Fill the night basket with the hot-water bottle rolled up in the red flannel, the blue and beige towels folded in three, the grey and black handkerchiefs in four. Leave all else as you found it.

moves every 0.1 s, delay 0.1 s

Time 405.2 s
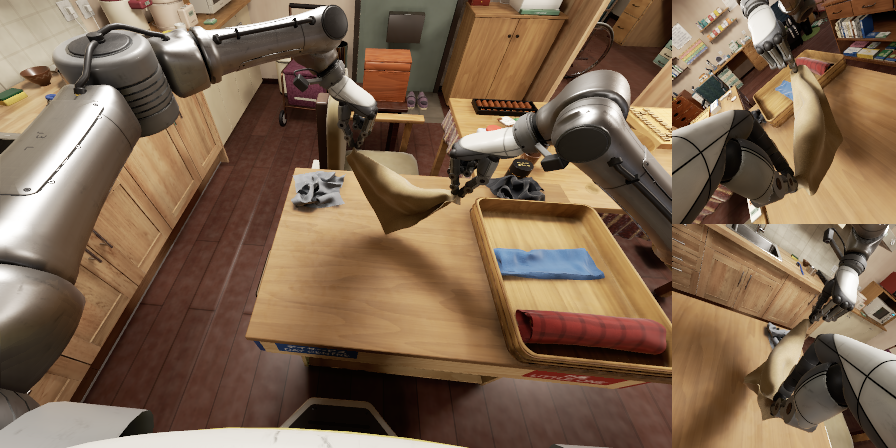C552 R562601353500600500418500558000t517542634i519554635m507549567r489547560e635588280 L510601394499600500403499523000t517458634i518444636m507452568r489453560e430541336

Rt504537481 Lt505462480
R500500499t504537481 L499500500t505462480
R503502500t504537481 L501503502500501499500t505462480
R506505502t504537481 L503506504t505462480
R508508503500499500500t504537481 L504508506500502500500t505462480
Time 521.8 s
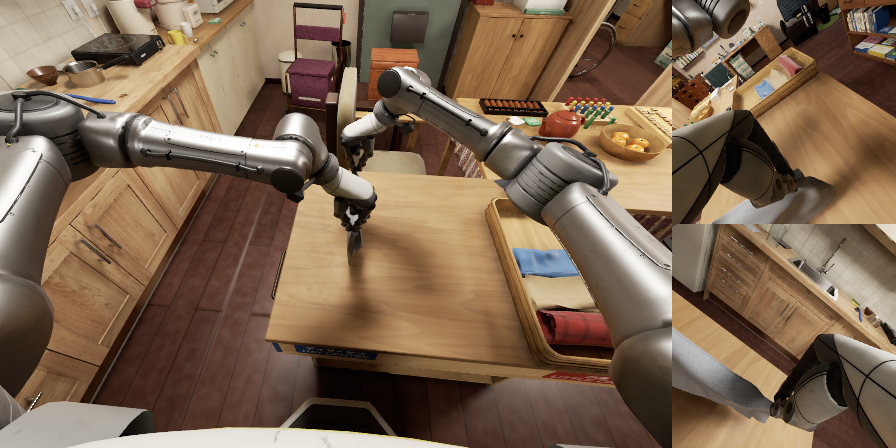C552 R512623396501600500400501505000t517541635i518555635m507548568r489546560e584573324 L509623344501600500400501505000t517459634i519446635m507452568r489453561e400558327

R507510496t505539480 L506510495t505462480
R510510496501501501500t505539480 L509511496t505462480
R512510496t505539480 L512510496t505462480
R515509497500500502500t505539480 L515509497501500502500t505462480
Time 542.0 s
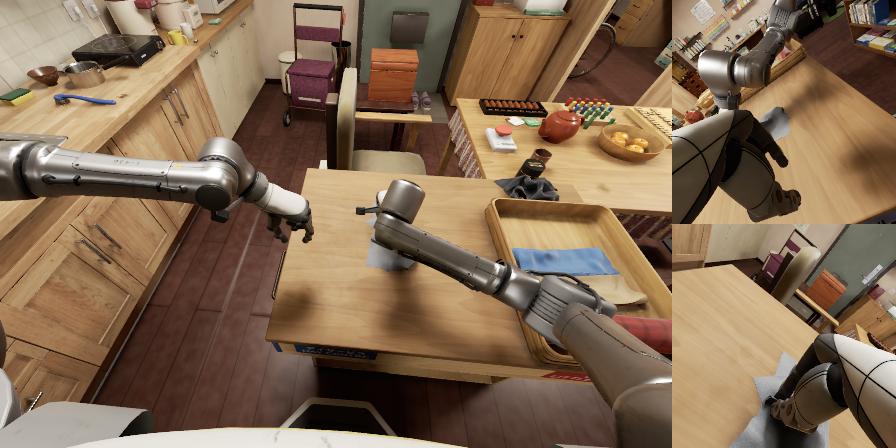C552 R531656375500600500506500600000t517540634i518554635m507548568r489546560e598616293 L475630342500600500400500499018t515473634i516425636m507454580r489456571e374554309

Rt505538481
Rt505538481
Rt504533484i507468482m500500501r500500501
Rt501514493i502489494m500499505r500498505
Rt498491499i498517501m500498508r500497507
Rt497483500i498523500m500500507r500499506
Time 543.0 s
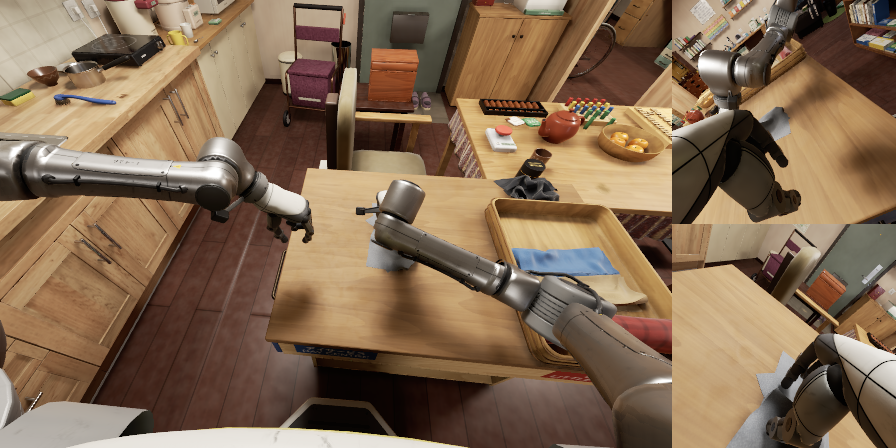C552 R531656375500600500506500600026t514522634i516580635m507547577r489544571e598616293 L475630342500600500400500499018t515473634i516425636m507454580r489456571e374554309

Rt500501500m500500502
Rm500500502
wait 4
R501497499
R501494499
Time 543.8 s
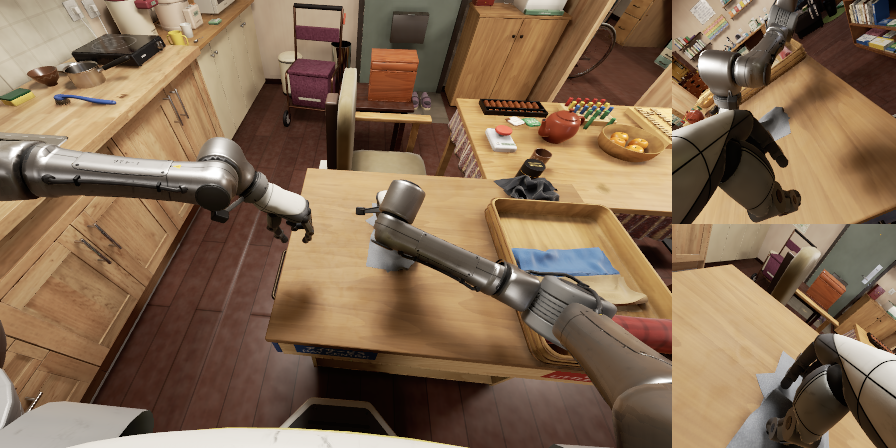C552 R531656375500600500506500600024t514523634i516579635m507547580r489544571e598616293 L475630342500600500400500499018t515473634i516425636m507454580r489456571e374554309

R501490499
R500487499501500501500
R500485501
R500482503
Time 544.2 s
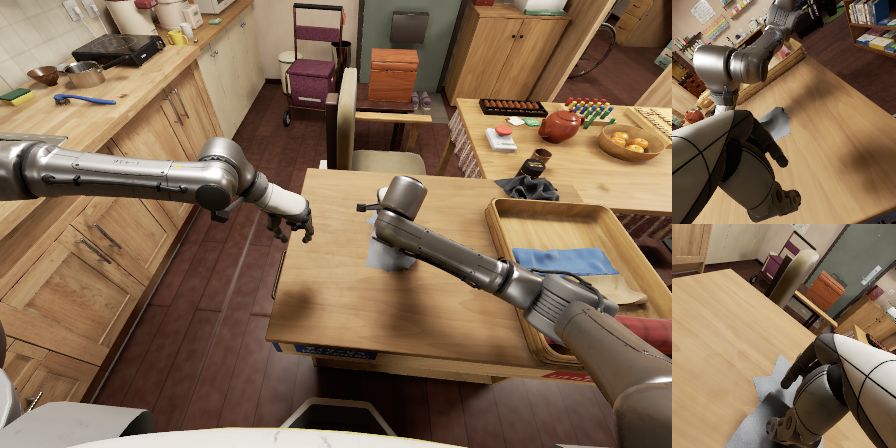C552 R531651375499600501506499600024t514523634i516579635m507547580r489544571e599615294 L475630342500600500400500499018t515473634i516425636m507454580r489456571e374554309

R500481506
R499484509e497488512
R498487510
R498490509
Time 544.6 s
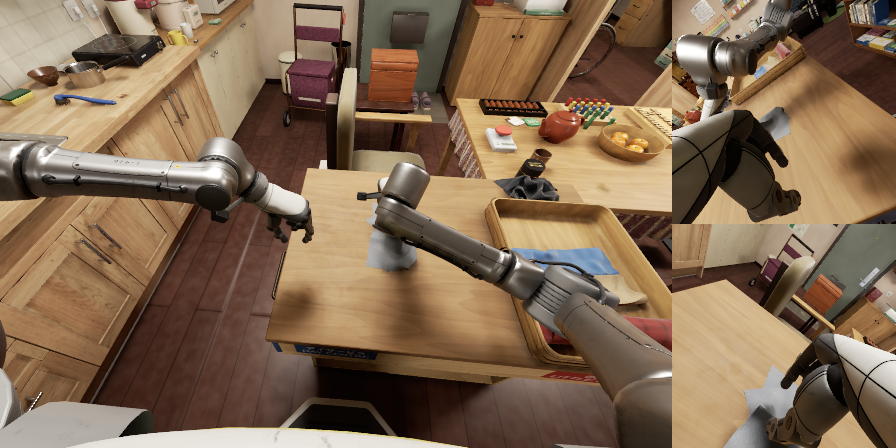C552 R531645379499600501506499600024t514523634i516579635m507547580r489544571e598611298 L475631342500600500400500499018t515473634i516425636m507454580r489456571e374554309

R499493507
R500494506
R500496503
R500498501
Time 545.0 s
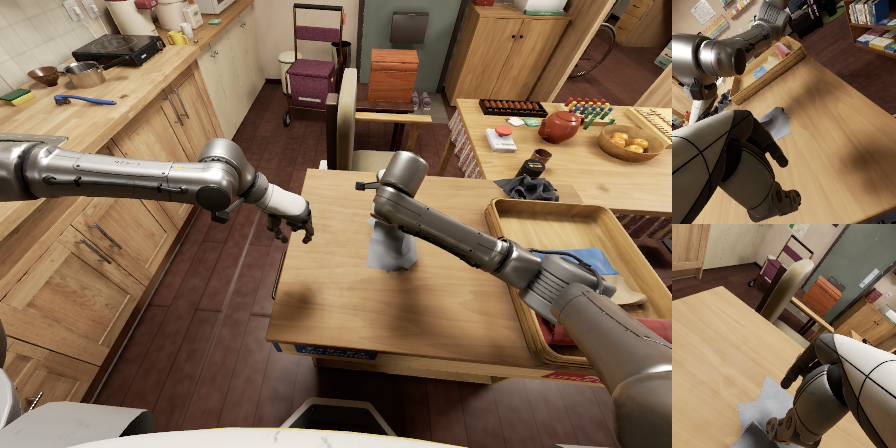C552 R530642382499600500506500600024t514523634i516579635m507547580r489544571e596610300 L475631342500600500400500499018t515473634i516425636m507454580r489456571e374554309

hold
hold
hold
R499501499501500500500t501503500i500497500
R498502499503500499500t501506500i500494500
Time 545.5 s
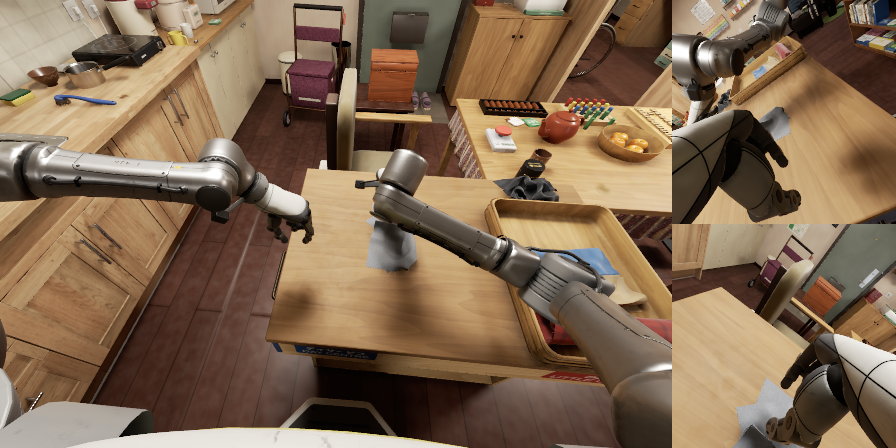C552 R530642382499600501506499600024t514523634i516579635m507547580r489544571e596610300 L475631342500600500400500499018t515473634i516425636m507454580r489456571e374554308

R497504500505500499500t502509500i500491500
R496506500505500500500t502510500i500489500
R494509500506500500500t502510500i501489500
R494509501508500499500t500503499i500496499
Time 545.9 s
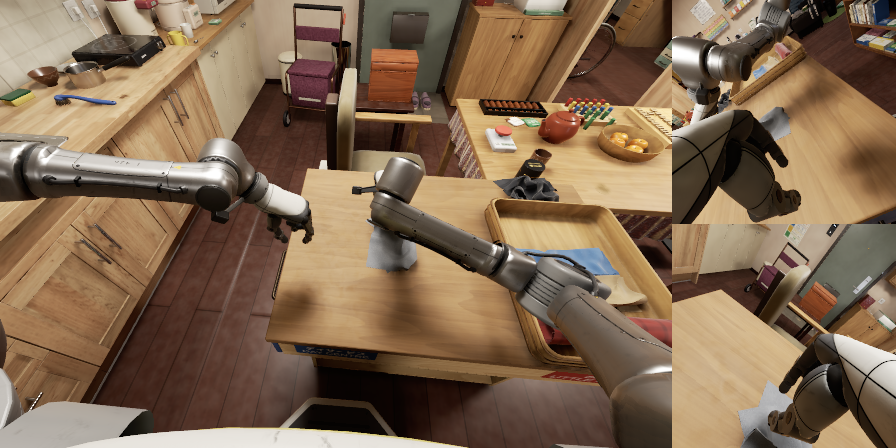C552 R528644383500600507506493600008t516534634i517568636m507547580r489544571e595613298 L475631342500600500400500499018t515473634i516425636m507454580r489456571e374554309

R494509501508500499500t501514496i502485495m500500497r500500498
R494509500508499500500t500500501i500498500m500500499r501500500
R495507500507499500500t500499502m500500501r500500501
R496506500505500500500t499499501i499502501m500500501r500500501
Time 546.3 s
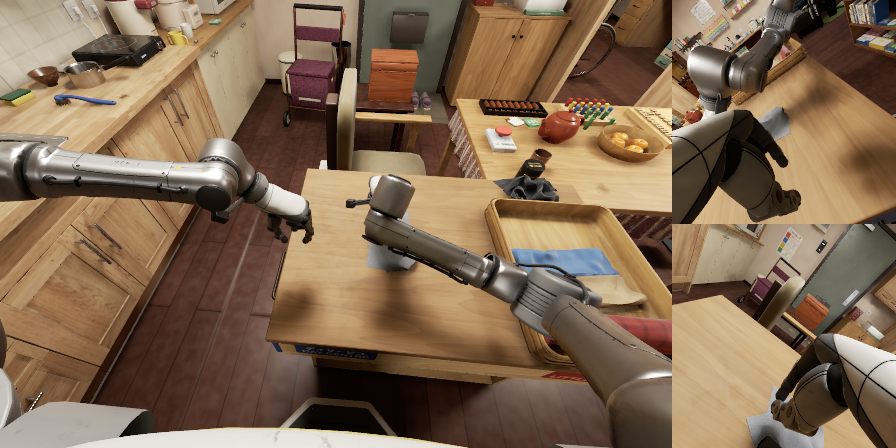C552 R525649384501598519505481598000t517540633i518559634m507547579r490544571e594617295 L475631342500600500400500499018t515473634i516425636m507454580r489456571e374554309

R497505500504500500500t502517494i503484494m500500498r500500498
R498503500503500500500t500503499i500499500m500500501r500500499
Rt500509497i501494498m500500499r500500498
Rt499495502i499505502m500500501r500500501
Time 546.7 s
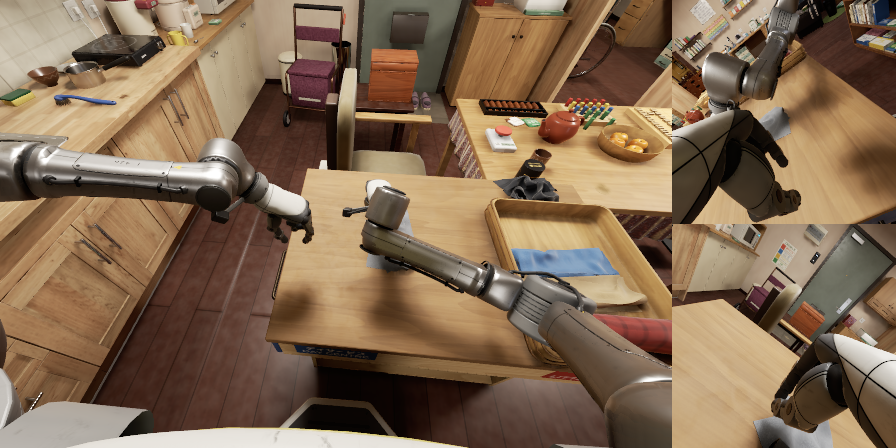C552 R524651385501597524505476597000t517544633i518558634m507547580r489544570e592618294 L475631342500600500400500499018t515473634i516425636m507454580r489456571e374554309

hold
Rm500500501
hold
hold
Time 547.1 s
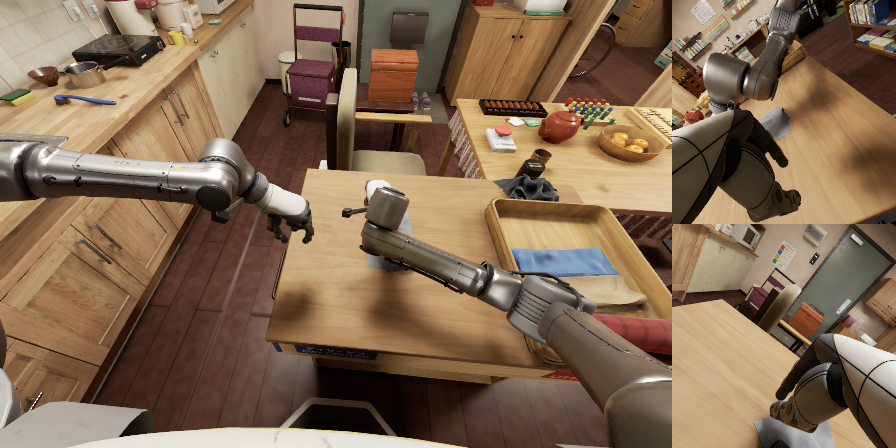C552 R524651385501597524505476597000t517539635i518561636m507547580r489544571e593618294 L475631342500600500400500499018t515473634i516425636m507454580r489456571e374554309

R501501499
R501503499
R501505499
R501506499
R502507498e500501500
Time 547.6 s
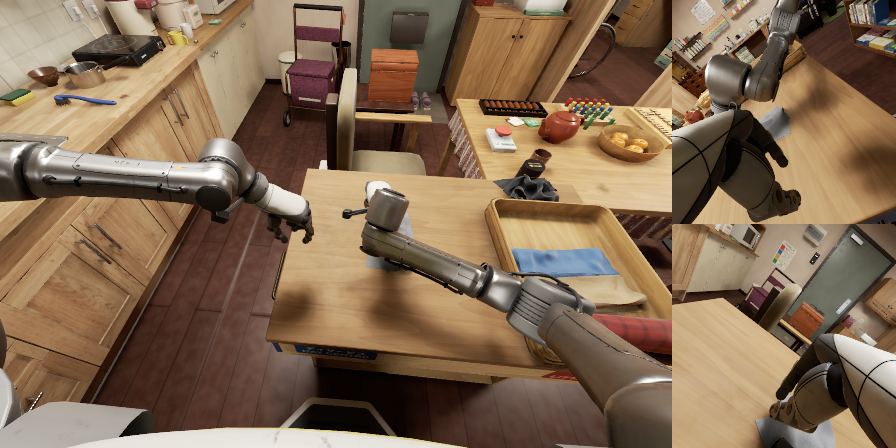C552 R524653385501597524505476597000t517539635i518561636m507547580r489544571e592619293 L475631342500600500400500499018t515473634i516425636m507454580r489456571e374554309

R502508498501501500500e501501500
R502507499e499501499
R502505499
R501504499
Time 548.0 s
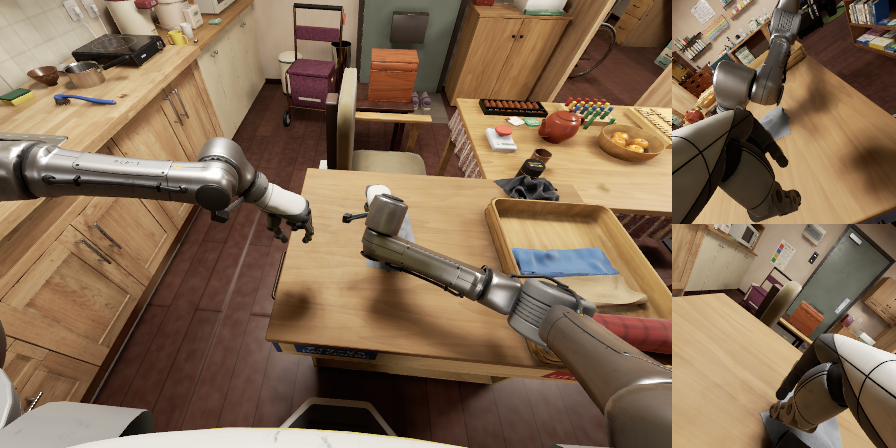C552 R525656385502597525506475597000t517539635i518561636m507547580r489544571e593619293 L475631342500600500400500499018t515473634i516425636m507454580r489456571e374554309

R501503499
hold
Rt500499500
hold
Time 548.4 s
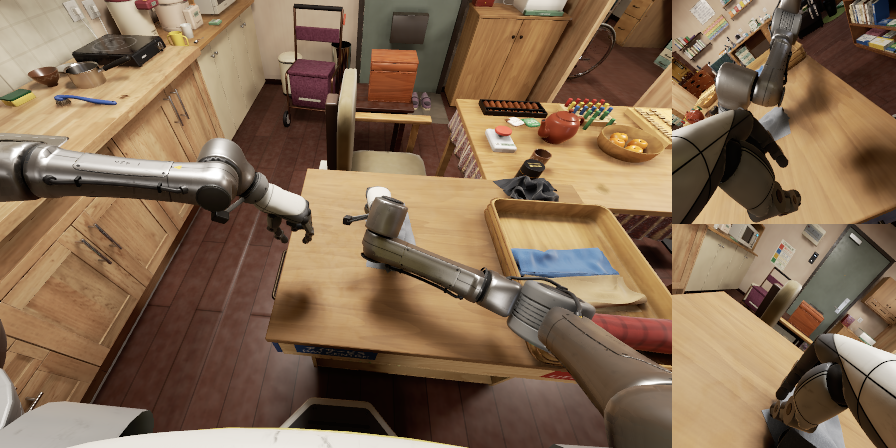C552 R525657385501597524506475597000t517540634i518561636m507547580r489544571e593620293 L475631342500600500400500499018t515473634i516425636m507454580r489456571e374554309

Rt500498500
hold
R501501500
R501501502
R501501504t500498501
R501501505t500498501
R501501507
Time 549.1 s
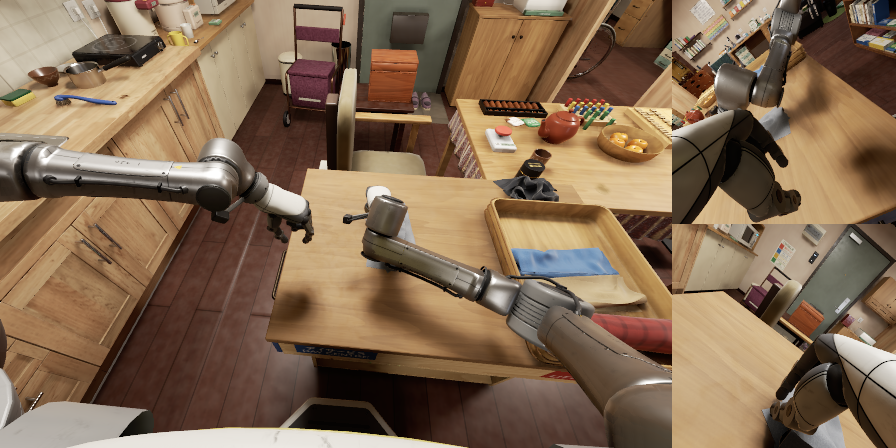C552 R525657386501597524506475597000t517540634i518561636m507547580r489544571e592619293 L475631342500600500400500499018t515473634i516425636m507454580r489456571e374554309

R502502508t500497501
R502502508
R501502508
R501502508
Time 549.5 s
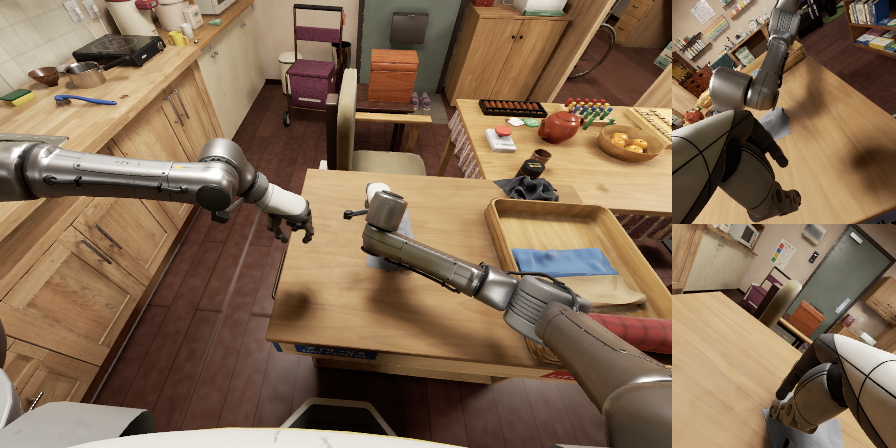C552 R525657390501597524506476597000t517539634i518561636m507547580r489544571e591618295 L475631342500600500400500499018t515473634i516425636m507454580r489456571e374555309

R501502508500499500500
R502502508
R502502508
R502502509
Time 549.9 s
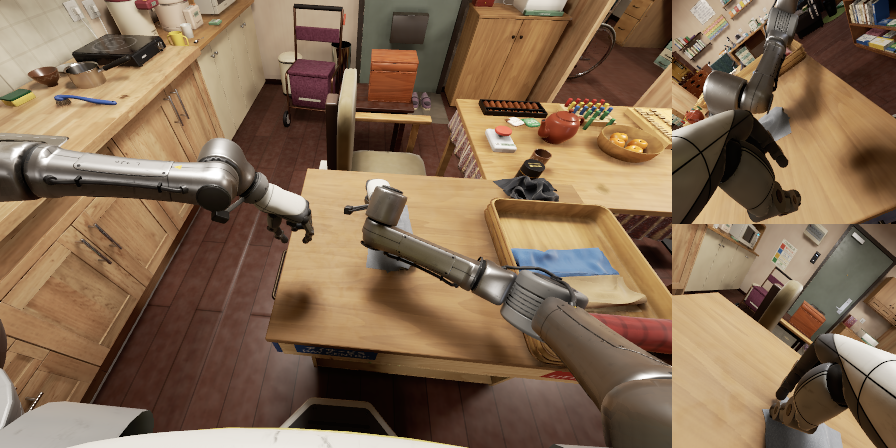C552 R525656394501597524505476597000t517539635i518561636m507547580r489544571e590617297 L475631342500600500400500499018t515473634i516425636m507454580r489456571e374555309

R502502509
R502503508
R502503507
R503502507t500499500
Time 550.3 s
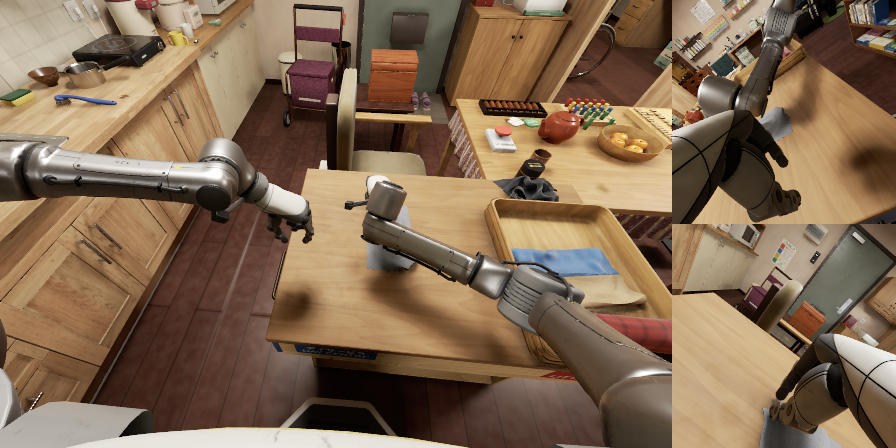C552 R526656397501597524505476597000t517539635i518561636m507547580r489544571e588616299 L475631342500600500400500499018t515473634i516425636m507454580r489456571e374555309

R503502507
R504502506
R505502504
R505502502
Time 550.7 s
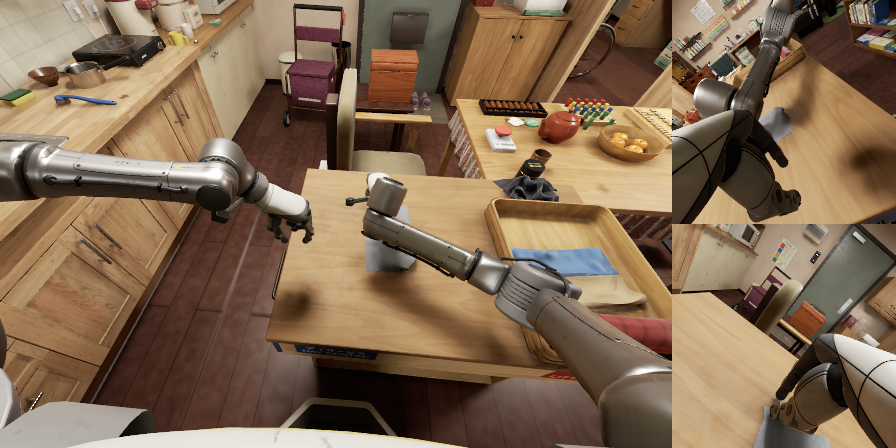C552 R527657400501597524505476597000t517540634i518561636m507547580r489544571e588615300 L475631342500600500400500499018t515473634i516425636m507454580r489456571e374554309

R504502501
Rt500497501
hold
Rt499496501
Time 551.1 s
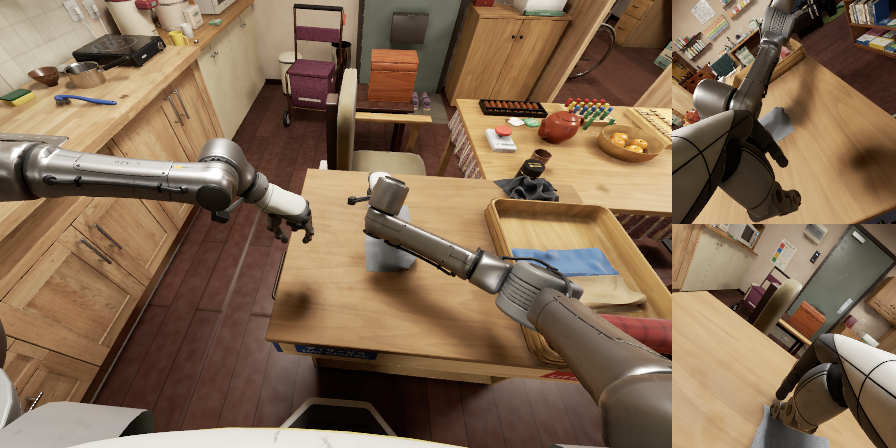C552 R528657401501597524505476597000t517540634i518561636m507547580r489544571e588615300 L475631342500600500400500499018t515473634i516425636m507454580r489456571e374554309

hold
R502501499
R502497499499501500500e501495505
R501492499498501500500t499495501
R500485498497500500500t500497501
R501480495496500500500t500501500
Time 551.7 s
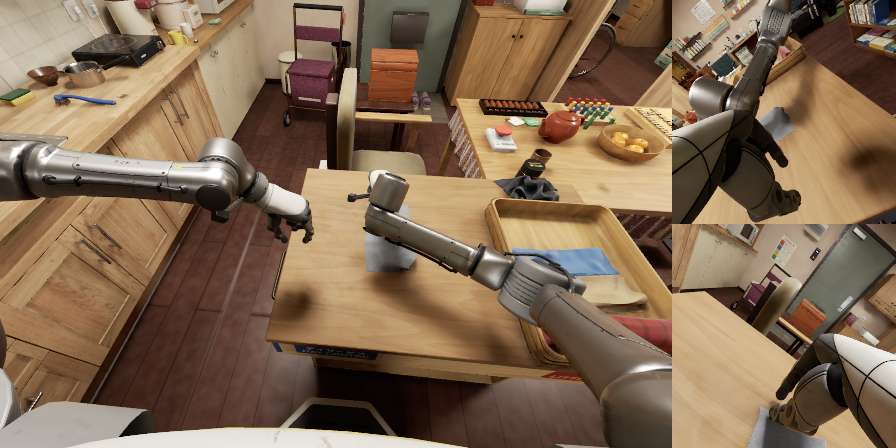C552 R528654400501598521505479598002t516536635i518561636m507547580r489544571e589612301 L475631342500600500400500499018t515473634i516425636m507454580r489456571e374554308

R503480489494500500500t501503500
R506482482493500500500
R509486478494500500500
R511490476495500501500
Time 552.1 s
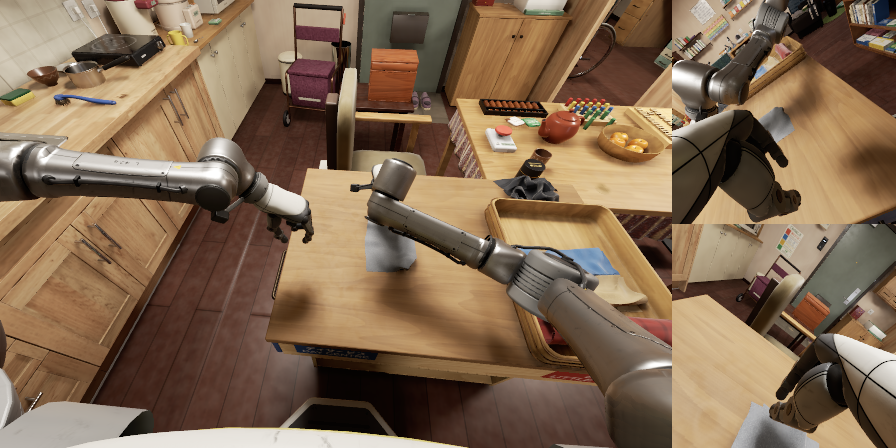C552 R530646393501599513506487599000t517539635i518561636m507547580r489544571e594610301 L475631342500600500400500499018t515473634i516425636m507454580r489456571e374554308

R511493475495500501500
R510495474496500500500
R510498474496500500500e515500491
R509499474496500500500e514500491
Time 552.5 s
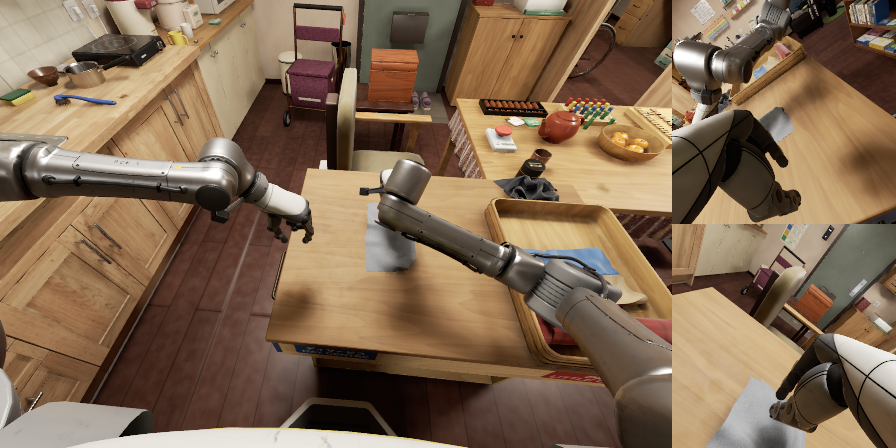C552 R534644382500600507506493600000t517539635i518561636m507547580r489544571e601611297 L475631342500600500400500499018t515473634i516425636m507454580r489456571e374554309

R509501475496500500500e512502490
R508503476497500500500e510503489
R507503479498500500500
R505504482498500500500
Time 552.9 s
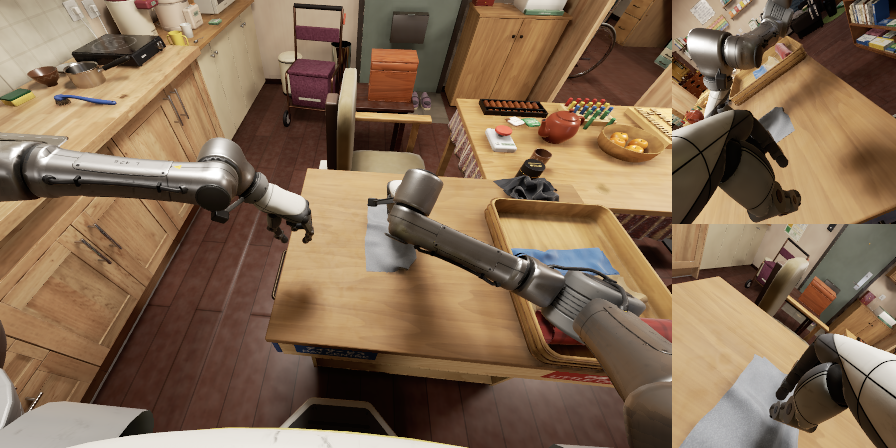C552 R537646372500600503506497600000t517539635i518561636m507547580r489544571e606612292 L475631342500600500400500499018t515473634i516425636m507454580r489456571e374554309

R504503487
R503502491
R501501495499500500500
hold
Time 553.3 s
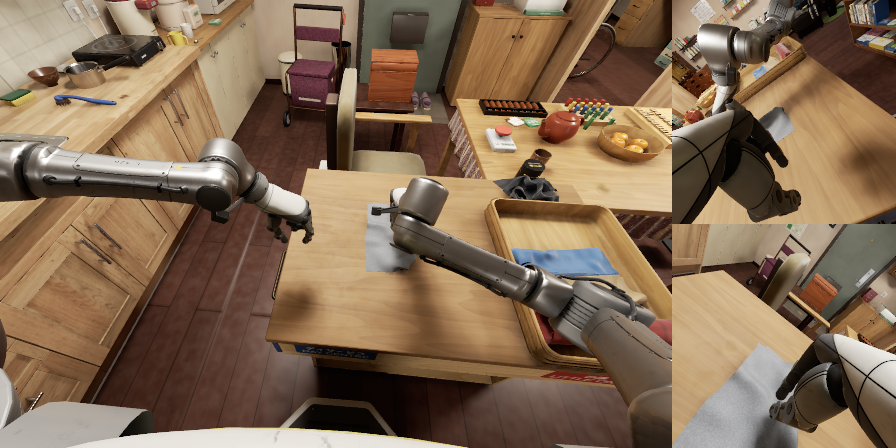C552 R539647368500600502506498600000t517539635i518561636m507547580r489544571e607613289 L475631342500600500400500499018t515473634i516425636m507454580r489456571e374554309

hold
hold
Rt499497500i499503500
R501500499t499494500i499507500
R501501499t499491499i499509500
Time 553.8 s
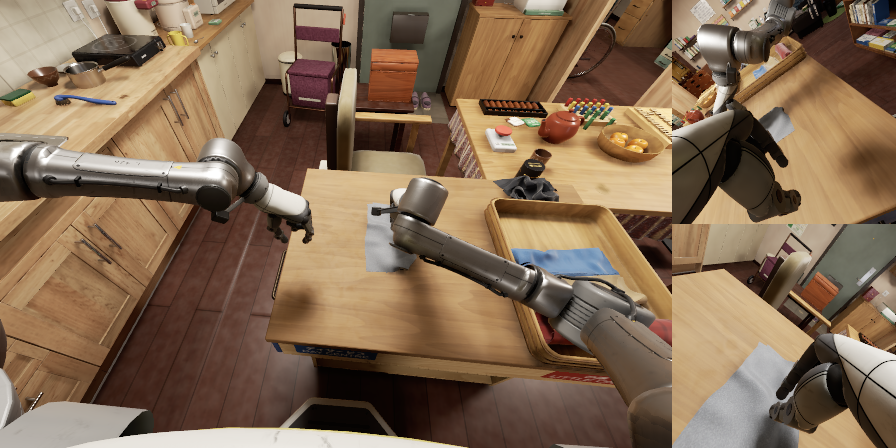C552 R539647368500600501506499600003t516536635i517564635m507547580r489544571e607613289 L475631342500600500400500499018t515473634i516425636m507454580r489456571e374554309

R500502499t498490499i499511500
R500503499t498489500i499511500
R500503499t498489500i499511500
R501503499t498490500i500510500
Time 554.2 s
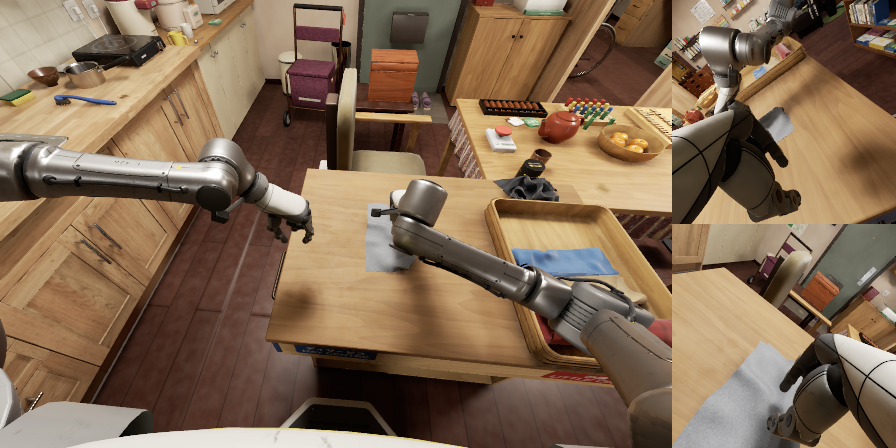C552 R539649368500600501506499600023t514523634i516578635m507547580r489544571e607614289 L475631342500600500400500499018t515473634i516425636m507454580r489456571e374554309

R501502499
R501502499
R500502499
R500501499
